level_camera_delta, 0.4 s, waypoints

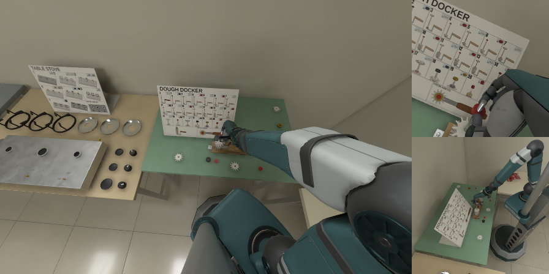R 78 599 330, -32 95 7, 20 0 98, 9, tips 18 29 106, 18 62 108, 7 44 66. Base. Head 50 62. Camera 763, 0 88 47, 100 0 0

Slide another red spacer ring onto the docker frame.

R500512501500500500497t500501499i501496498m500500499 B500500500
